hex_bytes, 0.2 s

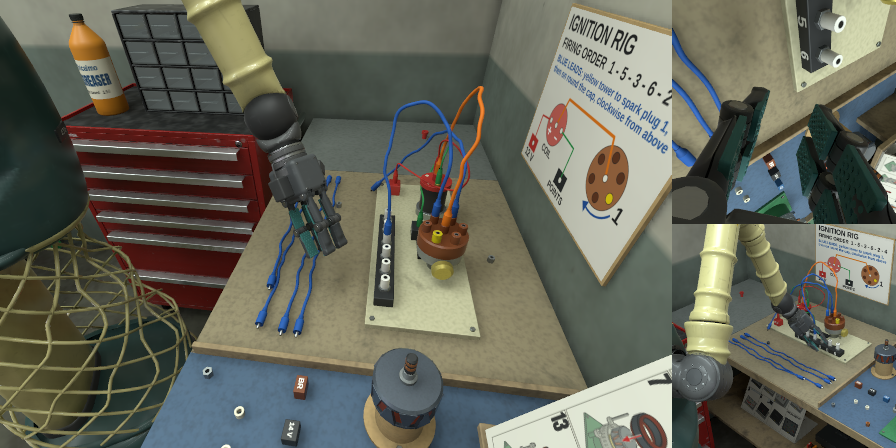R -26 397 463, 37 80 -47, 63 -59 -50, 36. Base. Camera 520, -1 61 79, 100 1 0

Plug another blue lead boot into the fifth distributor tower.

7867FC8137F76EA69DA39800800800
